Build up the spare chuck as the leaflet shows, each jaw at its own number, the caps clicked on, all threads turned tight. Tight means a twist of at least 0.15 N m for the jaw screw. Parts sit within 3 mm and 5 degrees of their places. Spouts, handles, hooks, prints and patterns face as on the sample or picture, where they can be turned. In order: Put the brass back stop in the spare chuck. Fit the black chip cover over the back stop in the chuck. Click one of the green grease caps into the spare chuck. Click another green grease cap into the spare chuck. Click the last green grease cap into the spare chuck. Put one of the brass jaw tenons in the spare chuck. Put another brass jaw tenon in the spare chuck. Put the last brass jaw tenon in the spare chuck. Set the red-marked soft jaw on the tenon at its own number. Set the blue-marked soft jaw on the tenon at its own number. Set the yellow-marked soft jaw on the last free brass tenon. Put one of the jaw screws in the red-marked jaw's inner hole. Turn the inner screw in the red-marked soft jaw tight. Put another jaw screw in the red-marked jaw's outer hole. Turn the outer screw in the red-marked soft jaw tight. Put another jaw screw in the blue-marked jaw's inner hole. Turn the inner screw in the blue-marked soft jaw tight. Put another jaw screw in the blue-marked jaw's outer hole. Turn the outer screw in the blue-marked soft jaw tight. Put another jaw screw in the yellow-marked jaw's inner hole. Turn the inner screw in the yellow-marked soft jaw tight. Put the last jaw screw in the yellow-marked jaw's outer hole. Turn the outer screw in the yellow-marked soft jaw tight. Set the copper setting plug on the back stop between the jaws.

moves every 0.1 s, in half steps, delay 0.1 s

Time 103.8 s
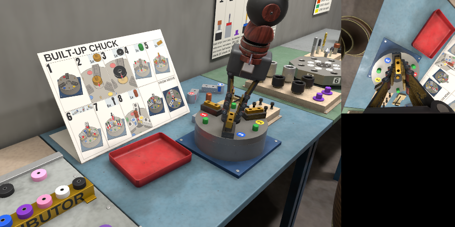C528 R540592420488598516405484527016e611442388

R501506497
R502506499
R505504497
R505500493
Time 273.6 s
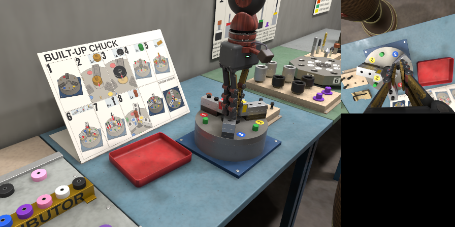C528 R541590422500600500414500449012e606442394

R495496498500624500500
R495496498500622500500
R497496499500580500500
R499498498501536502500
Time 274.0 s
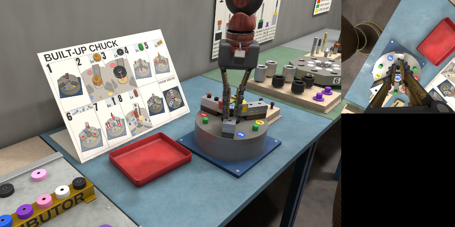C528 R540590422501600500403501524013e605443394

hold
hold
hold
R502496499500502500510
R502494499500506500505
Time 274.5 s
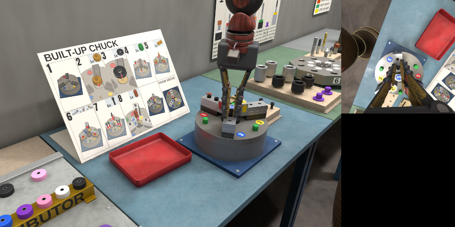C528 R540590422500600500405500531012e605443394

hold
R502494499499498503500
R504494498499472503500
R506498499500444500500
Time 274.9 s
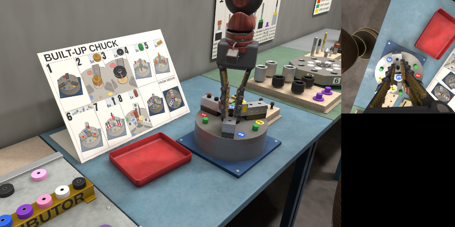C528 R540590422500600500405500531018e605443394

R508500498500428500500
R506500499500430500483
R506498499500452500500
hold
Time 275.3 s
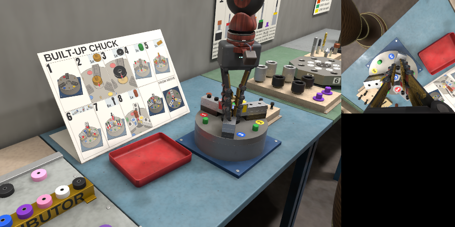C528 R541590422500600500401500485012e605443394

R500496500500512500500
R500496500500532500500
R500496500501528502500
R502496499501514502500
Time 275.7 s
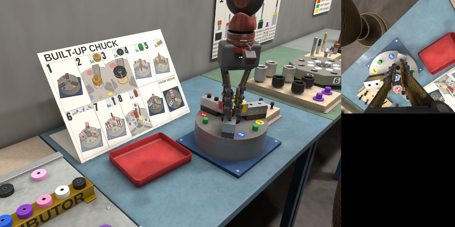C528 R541590422500600500400500493011e605443394

hold
hold
R502496499500502500510
R502496499500502500508
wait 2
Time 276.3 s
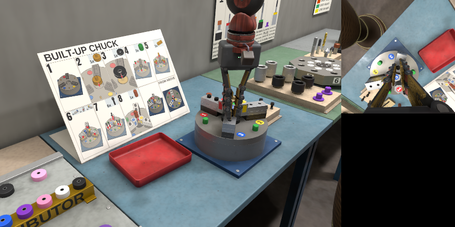C528 R541590422500600500400500496011e605443394

hold
R504498498
hold
R504494498
R502490499
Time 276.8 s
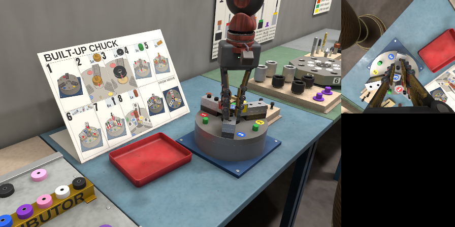C528 R541590422500600500400500496019e605443394

R503480501
R506472504500500500505
R519464517500496500500
R534462534500490500500
